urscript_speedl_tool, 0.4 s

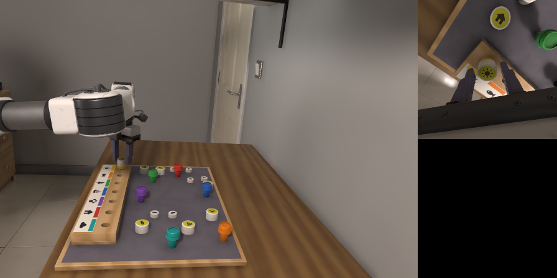R -257 384 994, 0 100 1, 90 0 -43, 45. Base. Camera 459, 2 28 96, 100 -9 0

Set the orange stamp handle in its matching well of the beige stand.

speedl(in_tool([-0.047, 0.144, -0.042, -0.01, 0.00, 0.32]), a=5)
rq_move(151)
set_base([0.000, 0.000, 0.000])
